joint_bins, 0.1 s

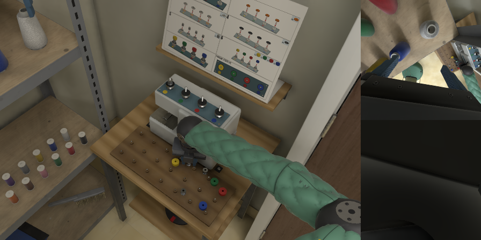R joints 94 62 -116 98 84 -64 52, 780 -465 731, 9 -2 -100, -23 -97 0, 27. L joints 120 14 -104 64 -62 97 -132, 901 -9 1260, 0 0 -100, 0 -100 0, 110. Torso joints 584. Camera 178 -373 1715, 63 -6 -78, -7 -100 2

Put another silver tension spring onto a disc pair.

128 128 128 128 129 128 128 46 128 128 128 128 128 128 128 255 128
